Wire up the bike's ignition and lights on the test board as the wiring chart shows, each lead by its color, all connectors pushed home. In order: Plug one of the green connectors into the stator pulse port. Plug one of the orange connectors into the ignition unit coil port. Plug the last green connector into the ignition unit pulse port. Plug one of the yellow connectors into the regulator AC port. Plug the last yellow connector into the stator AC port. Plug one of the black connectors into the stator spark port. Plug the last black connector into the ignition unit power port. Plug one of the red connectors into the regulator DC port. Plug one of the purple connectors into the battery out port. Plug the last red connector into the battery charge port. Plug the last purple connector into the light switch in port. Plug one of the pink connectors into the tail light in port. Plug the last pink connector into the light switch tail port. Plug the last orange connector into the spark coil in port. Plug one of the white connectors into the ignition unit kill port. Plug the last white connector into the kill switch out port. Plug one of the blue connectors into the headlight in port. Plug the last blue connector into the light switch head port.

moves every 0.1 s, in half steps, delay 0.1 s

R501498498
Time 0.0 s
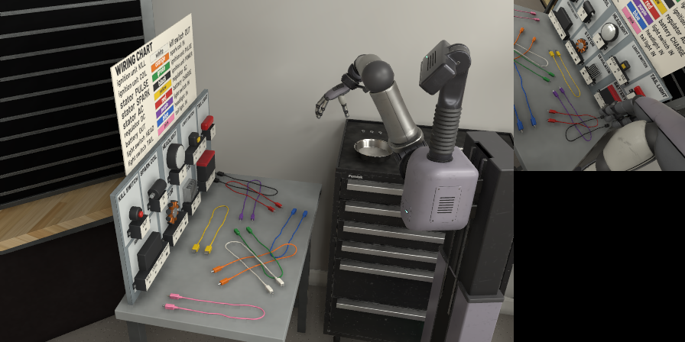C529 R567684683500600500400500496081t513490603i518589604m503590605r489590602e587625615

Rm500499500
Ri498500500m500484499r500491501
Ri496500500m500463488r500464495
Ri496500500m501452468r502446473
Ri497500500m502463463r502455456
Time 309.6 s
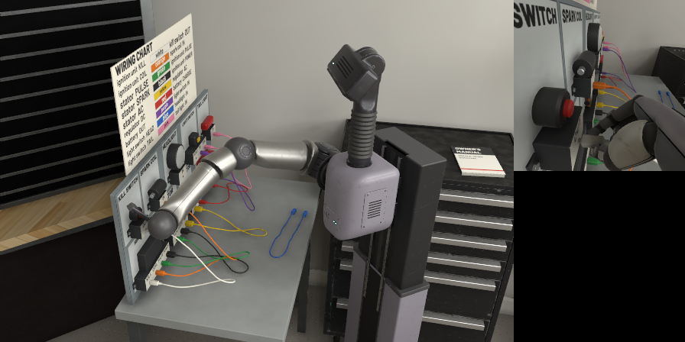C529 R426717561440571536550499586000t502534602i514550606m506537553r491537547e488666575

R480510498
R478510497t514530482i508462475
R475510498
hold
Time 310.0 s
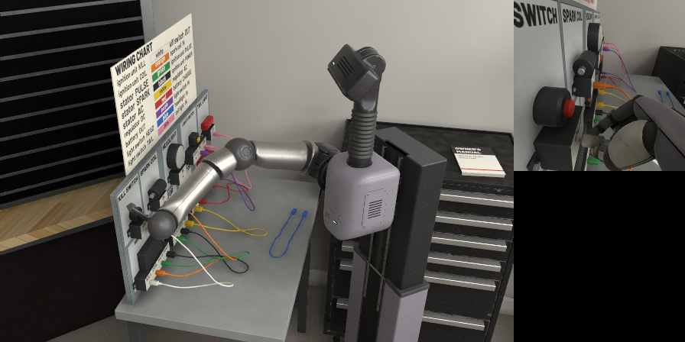C529 R425717561439571536550499586000t502535601i514550606m506537553r491537547e487666575

hold
hold
hold
hold
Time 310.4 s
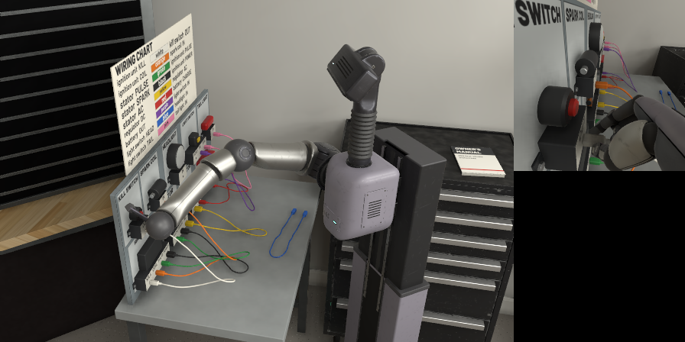C529 R424718562439571536550499586000t502536601i514551606m506537553r491537547e487667575

hold
hold
hold
hold
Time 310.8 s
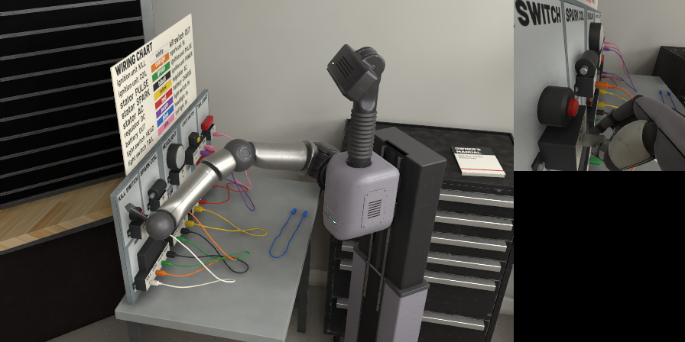C529 R424718562439571536550499586000t502536601i514551606m506537553r491537547e487667575

hold
hold
R491508501t511522490i505468484
R497508503t504508498i501488497
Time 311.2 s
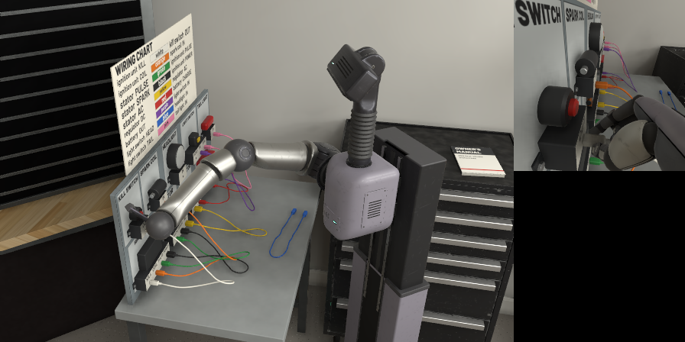C529 R424718562439571536550499586000t502536601i514551606m506537553r491537547e487667575

R502508507t500499500i500501500
R506504506t500499500i500502500
R514488502t500498499i500503499
R528466497t500497500i499504500e515460505
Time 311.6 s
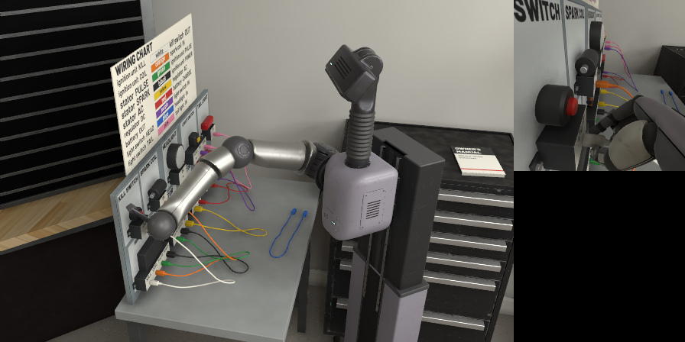C529 R425719562439571535549500587000t501533601i514553606m506537553r491537547e487665576

R556446497t506488501i499509499m500499504r500499504e533428502
R580438507500502500500t510486503i499506500m500500505e545406510
R606460536500510500500t511488502m500501506r500499504
R619492568502522501500t506495502m500500505r500499504
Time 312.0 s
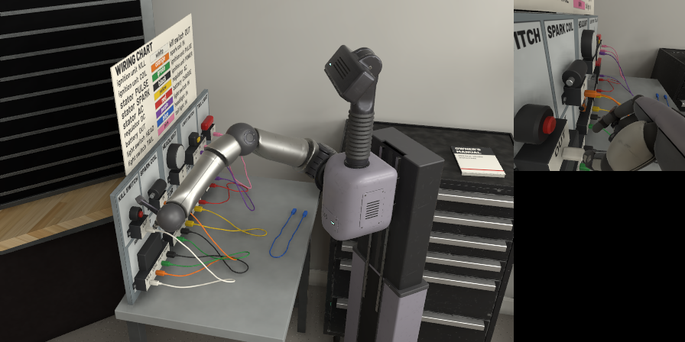C529 R433711562439571535549500587015t508521603i513560606m506537557r491536550e491655578

R626520591502532501500i500499500m500500504r501499504
R624536603500538500500m500499503
R621542606501544498500m500500502r500499502
R619546608499548497500
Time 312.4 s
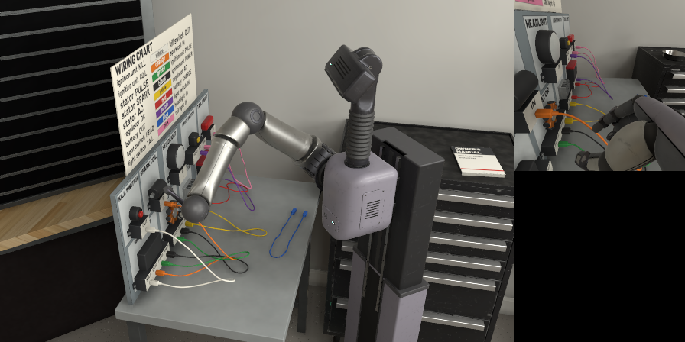C529 R452714577444571544562500578017t512518605i513560606m506537561r492535554e495644587

R616546609499552497500r500499501
R612546608497554497500t501500500r500500501
R609546611497554497500
R607548612497554497500
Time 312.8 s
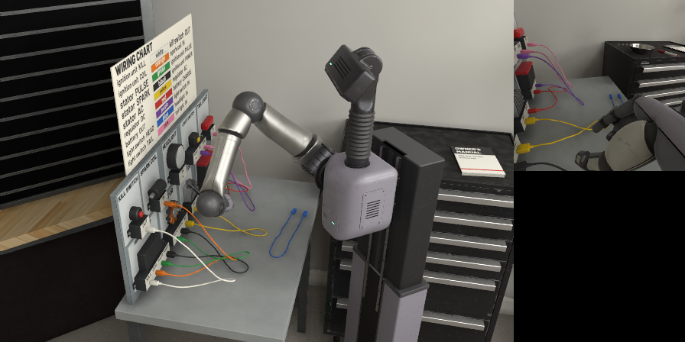C529 R470721594459572556581500559017t512519605i513560606m506537562r492534555e495641598

R606552614497552497500
R604556615495550496500
R602558615495548496500
R602562615494546498500
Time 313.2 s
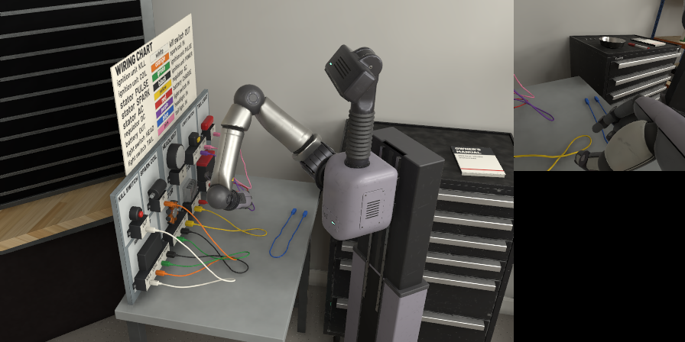C529 R486730613477573564594500534017t513519605i513560606m506537562r491534556e496641613

R600564614496544499500
R600568612498542499500
R601570610498542499500
R602572606500544500500
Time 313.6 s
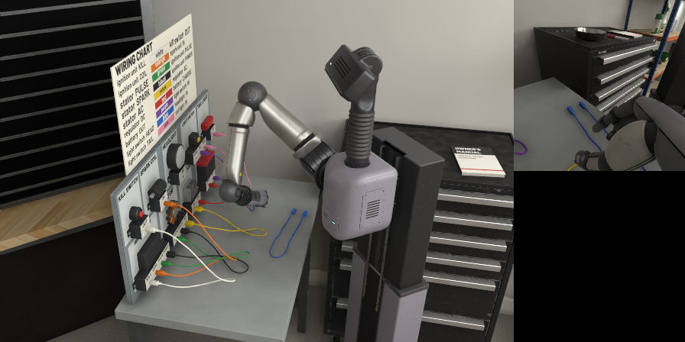C529 R502740632493575566599500511017t513519605i513560606m506537562r491534556e498644628

R604576601504546499500
R604578594507548498500
R598576580511548497500
R590574567514546496500
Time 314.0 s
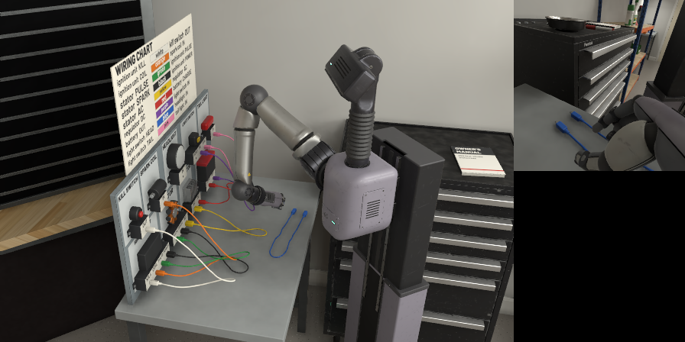C529 R518753649510574567599500485017t513519605i513560606m506537562r491534556e499651638

R573568555513536498500
R557562546511524497500
R539550536506514500500
R524538524
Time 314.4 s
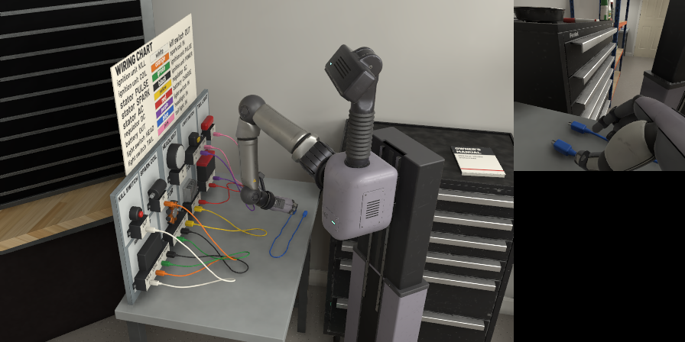C529 R530764658525569568594500466017t513519605i513560606m506537562r491534556e498662645

R512524514
R504512506500500500500
hold
hold
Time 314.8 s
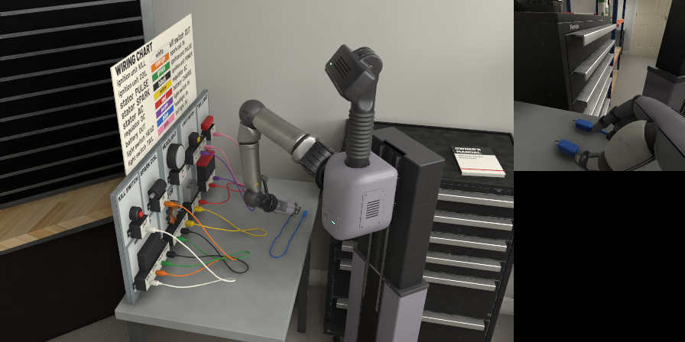C529 R532768661526568568593500464017t513519605i513560606m506537562r491534556e498667648

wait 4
R499498497
hold
hold
hold
R505510510
R510522522500498500500
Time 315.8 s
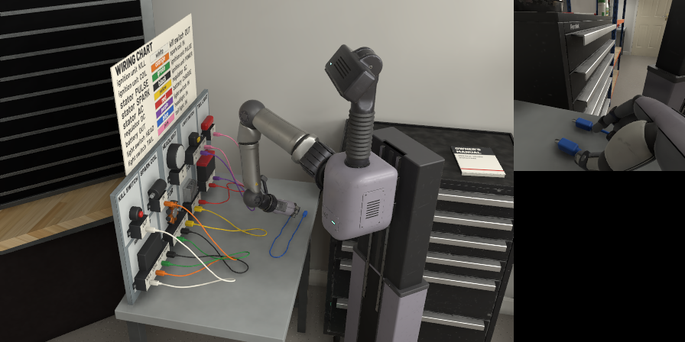C529 R532768661526568568594500465017t513519605i513560606m506537562r491534556e498667648

R513532531
R512532533
R510526526
R508520520
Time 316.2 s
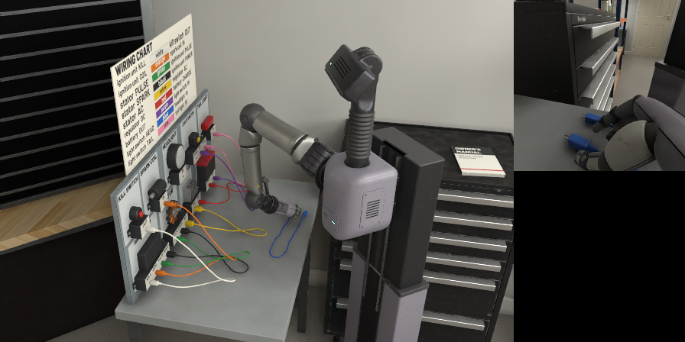C529 R534772666525568568594500465017t513519605i513560606m506537562r491534556e498671650

hold
hold
hold
hold
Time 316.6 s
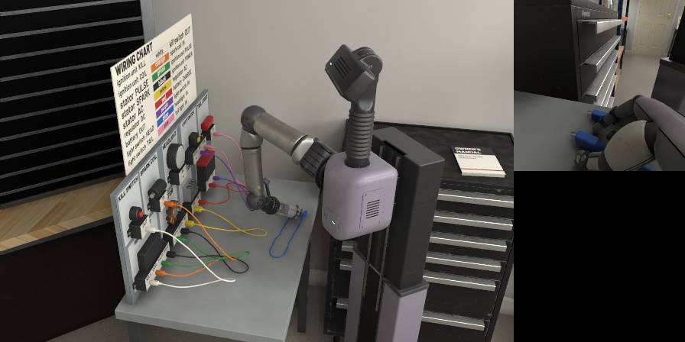C529 R534774668525568568594500465017t513519605i513560606m506537562r491534556e499673651

Rt500505500i500494500
R500500500t500506500i500493500
Ri500493500
Rt500505500i501492500
R501500498t500505500i501493500
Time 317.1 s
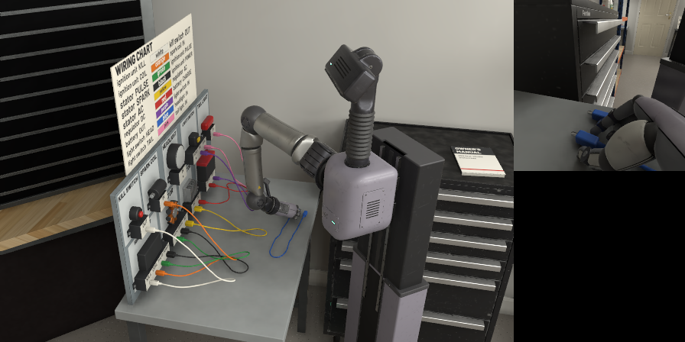C529 R534775668525568569594500465009t513524605i513553606m506537562r491534556e499674651

Rt500505500i501492500
hold
Rt500508497i501490496r500500499
Rt501515495i503484493m500500497r500500497
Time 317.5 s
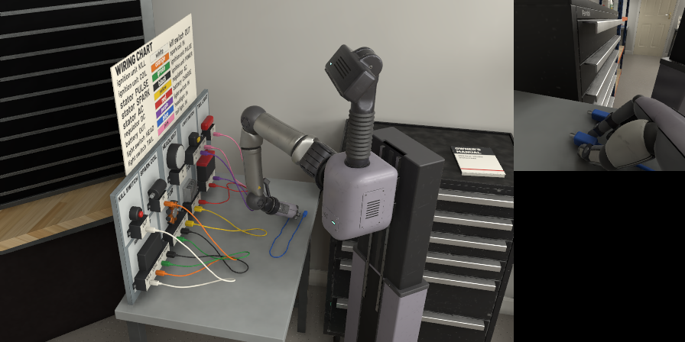C529 R534775668525568569594500465004t513526605i513548607m506537562r491534556e499674652

Rt501518493i503482492
Rt500513496i502489496
Rt500510497i499492497m500500497r500500498
Ri498491496r500500498
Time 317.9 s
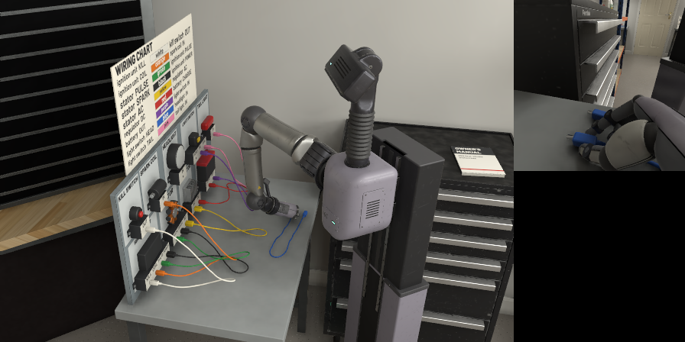C529 R534775668525568569594500465002t513527605i516547606m506537559r491534553e499674652

Rt501509497m500500497r500500498
Rm500500497r500500498
hold
Rm500500498r500501498
hold
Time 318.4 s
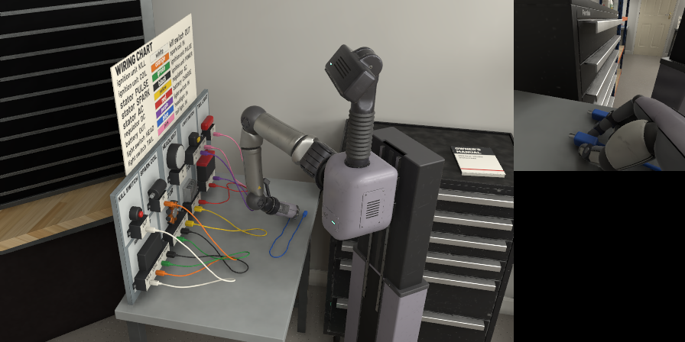C529 R534775668525568569594500465003t513527604i514547606m506537555r491534549e499674652

Rm500501498r500501498
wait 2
R501476498i501491497r500501499
R499452497500498500500
R493422496500490500500
R482404492500478500500t501510497i501489496
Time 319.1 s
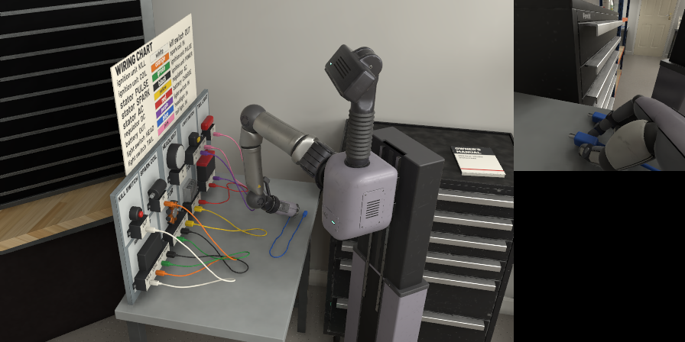C529 R534772668525569568594500466004t513527604i514548606m506538553r491536547e499671650

R459396485500460500500t502512496i502487495
R431398478500446500500t502514495i503485494
R403408469501438498500t502516494i503484493e501412418
R383418465501438498500t502518494i503482492e507426427
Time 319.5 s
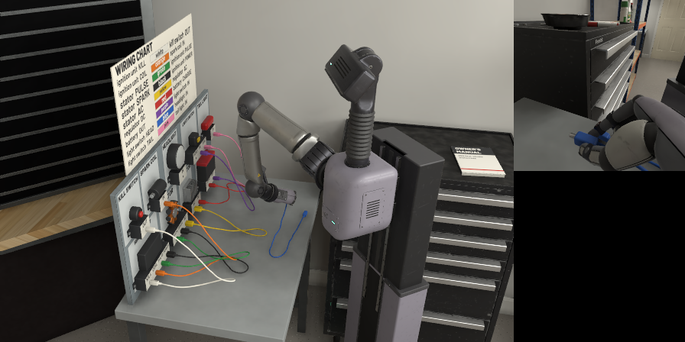C529 R528757666512569571599500483003t514527604i514548606m506538553r491536547e497655639

R372428459503438499500t502519493i502480491e511436434
R367432455502440501500
R367434451500440500500
R370432448500440500500
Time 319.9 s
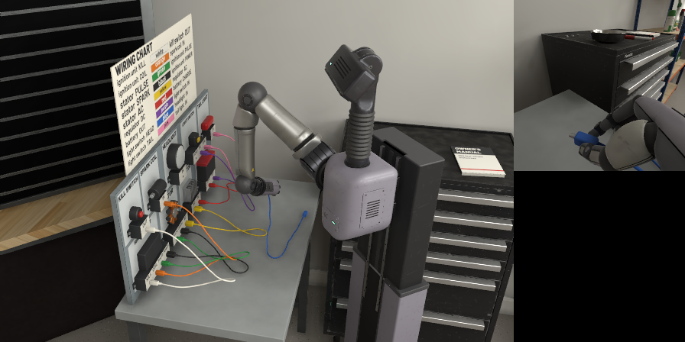C529 R508745660488569571599500517003t513528604i514547606m506538553r491536547e499644628

R374430442500438500500
R381428439500436500500
R389426433500432500500t502517494i503482492
R396424431500430500500t502511496i502488495
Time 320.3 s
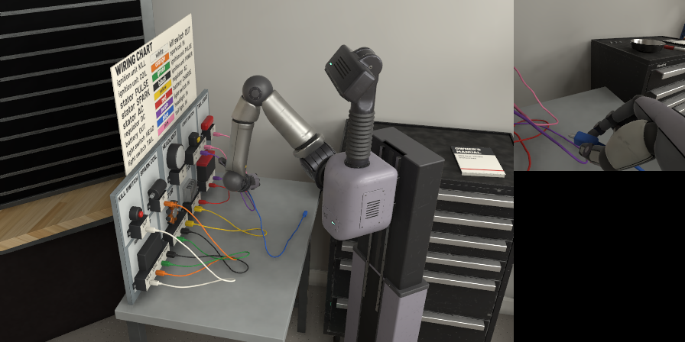C529 R487734651465569563587500549003t513527604i514547606m506538553r491536547e503636619

R404426431500424500500t501510497i501490496
R408430439500422500500t501509498i501491497
R412446453500422500500
R414462472500426500500
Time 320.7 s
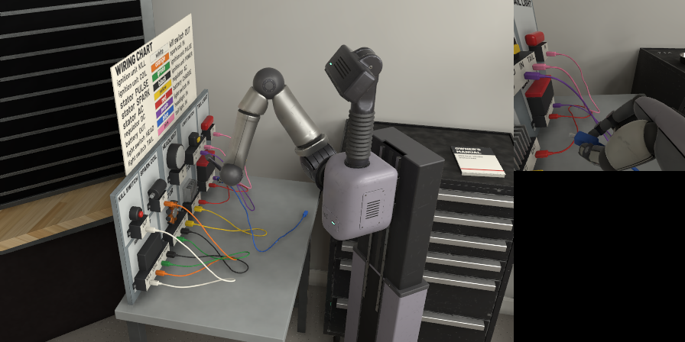C529 R470723640444570544561500579003t514527604i513548606m506538553r491536547e511629614

R417480490500442500500t501510497i502489496
R423492503500458500500t501512496i502487495
R437500507t502514495i503485494
R453502508t502516494i503483493
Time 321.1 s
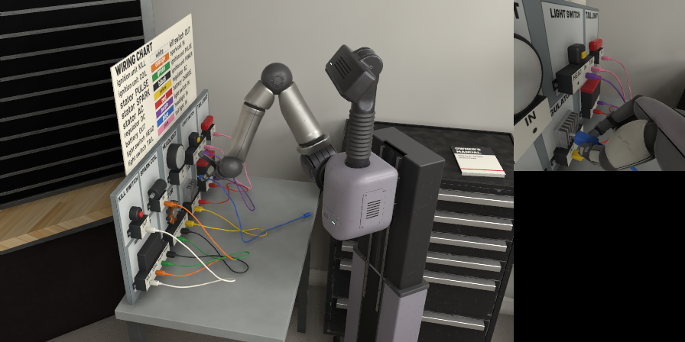C529 R456718636432570522531500595003t514527604i513548606m506538553r491536547e515626616

R471502505t501514495i502485494
R487500502t501508498i501490497
hold
R501498498499498502500
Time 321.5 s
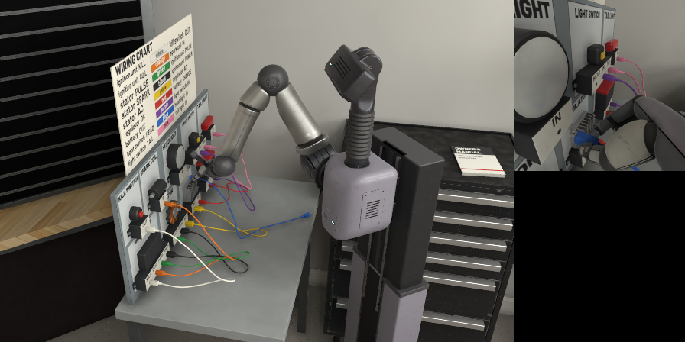C529 R450719637431570519527500596003t514527604i513548606m506538553r491536547e513628617

hold
hold
hold
hold
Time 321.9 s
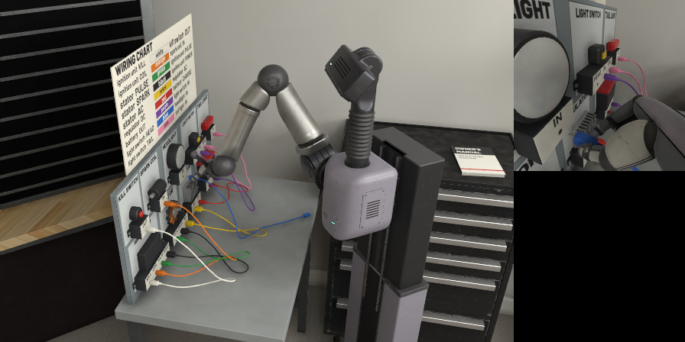C529 R450719637431570518526500597004t514527605i514547606m506538553r491536547e513628617

R494496500498498493500
R487494502496496486500
R484494503496496486500
R487496502
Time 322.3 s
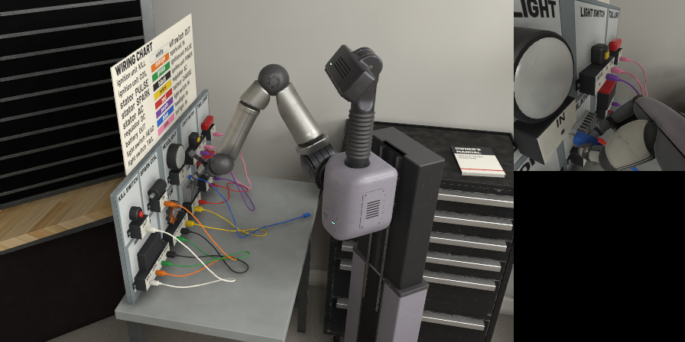C529 R449719637433573517525500597004t514527605i514547606m506538553r491536547e513628618

R489498501
R491498501
R491498501
R491498501
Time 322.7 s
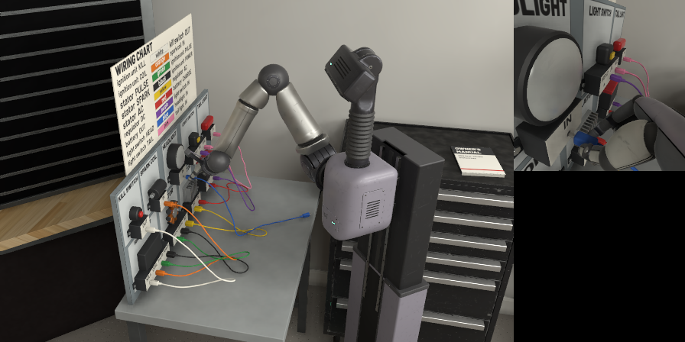C529 R447719638435575516524500597004t514527605i514547606m506538553r491536547e513628618

hold
Rt501511497i501490496
R496500499t502513496i502487495
Rt502515495i502486494
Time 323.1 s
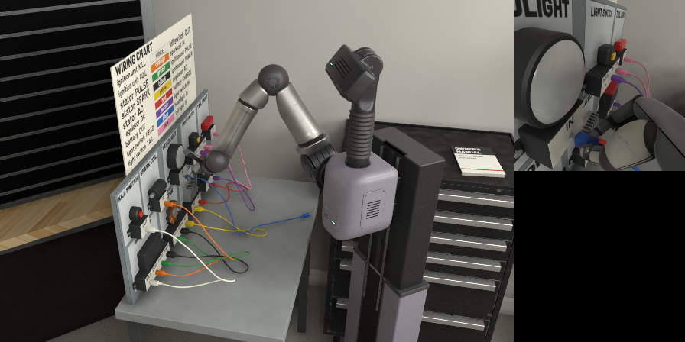C529 R446718638435575516524500597003t513527605i513547606m506538553r491536547e513628619

Rt503516494i503484493
Rt503518493i503482492
Rt504523490i505477488
R497500497500502500500t506533483i507467479
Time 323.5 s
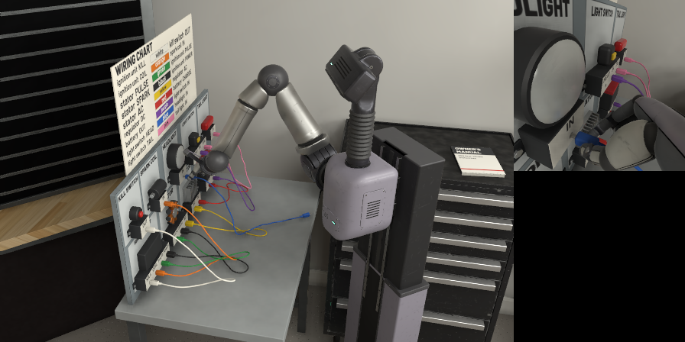C529 R446719638435575516524500597002t513528604i515548606m506538553r491536547e513628619

R494500494500506500500t506534481i506464476
R492500493500508500500t506535480
R488498492502510501500
R485500493500510500500
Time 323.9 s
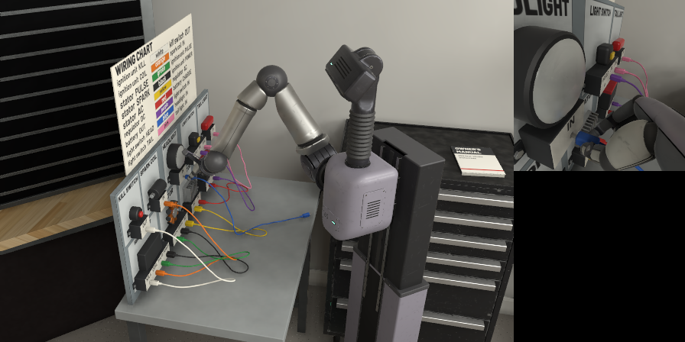C529 R446719638436575518527500596001t512529604i513548606m506538553r491536547e512629618

R483500494500510500500
hold
hold
hold
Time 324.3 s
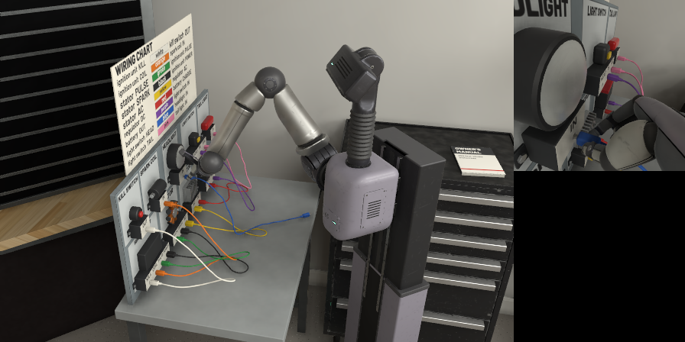C529 R445718638437575521532500595001t511530603i513548606m506538553r491536547e510630617

Rt508533482
hold
hold
R485502495502504501500
